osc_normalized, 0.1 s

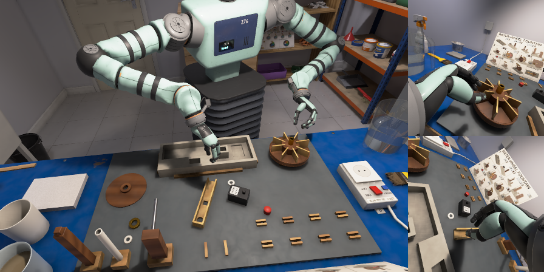R 429 -278 133, 0 0 -100, 98 18 0, 16, tips 12 25 105, 17 54 106, 3 53 105. L 419 97 111, 34 -79 -50, -92 -38 -3, 16, tips 13 -25 105, 18 -54 105, 4 -53 105. Base. Camera 887 -468 650, -71 27 -66, 41 91 -7

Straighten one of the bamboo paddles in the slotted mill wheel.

[0.000, 0.000, 0.000, 0.000, 0.000, 0.000, 0.59, 0.000, 0.000, 0.000, 0.000, 0.000, 0.000, 0.000, 0.000, 0.000, 0.010, 0.007, -0.056, -0.069, -0.013, 0.017, 0.60, 0.000, 0.000, 0.000, 0.000, 0.000, 0.000, 0.000, 0.000, 0.000, 0.000, 0.000, 0.000]
